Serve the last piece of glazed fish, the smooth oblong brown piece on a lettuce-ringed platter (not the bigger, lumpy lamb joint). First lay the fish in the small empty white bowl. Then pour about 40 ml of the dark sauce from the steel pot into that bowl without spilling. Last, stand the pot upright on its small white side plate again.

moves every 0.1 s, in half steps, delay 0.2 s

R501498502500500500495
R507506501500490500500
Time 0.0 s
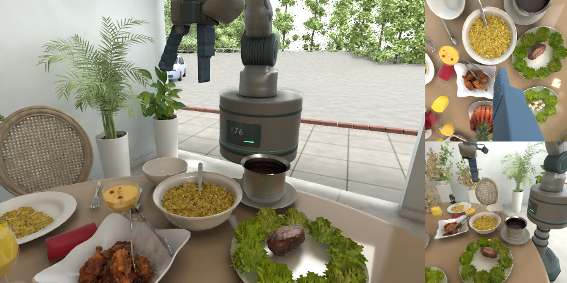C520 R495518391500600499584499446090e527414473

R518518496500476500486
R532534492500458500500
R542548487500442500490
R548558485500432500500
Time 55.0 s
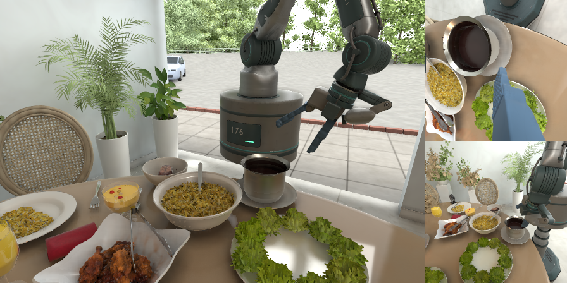C520 R564566414469593520579537450090e567428454

hold
hold
hold
hold
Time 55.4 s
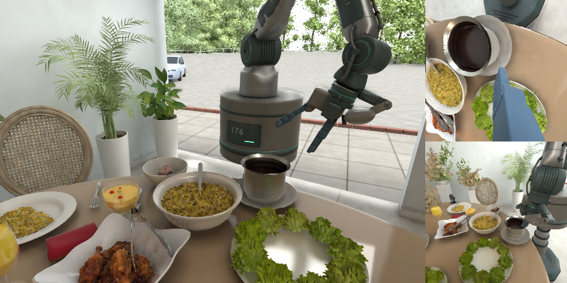C520 R564566414469593520579537450090e567428454

hold
hold
hold
hold
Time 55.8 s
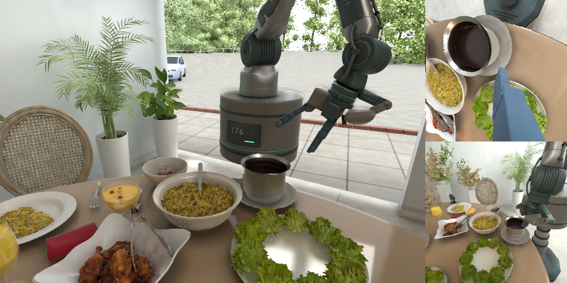C520 R564566414469593520579537450090e567428454

hold
hold
hold
hold
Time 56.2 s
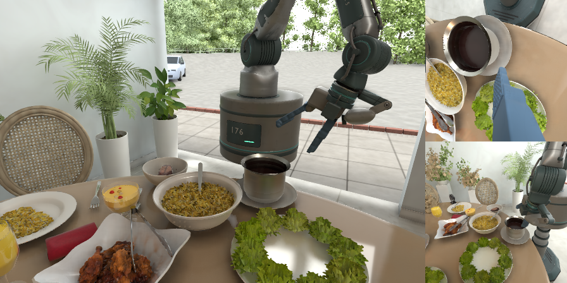C520 R564566414469593520579537450090e567428454

done
